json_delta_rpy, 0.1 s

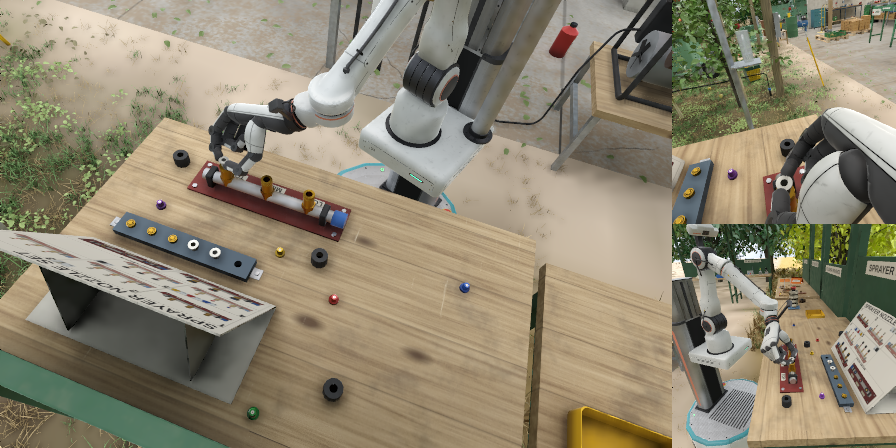R 616 -185 87, 66 -9 -74, -14 -99 0, 6, tips 25 45 154, 26 83 157, 9 63 94, -14 59 84, -31 58 76. Camera 946 340 767, -47 -29 -83, -64 76 9

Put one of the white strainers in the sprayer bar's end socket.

{"arm": {"position": {"x": -0.5, "y": -0.3, "z": -0.9}, "grip": 0.00}}
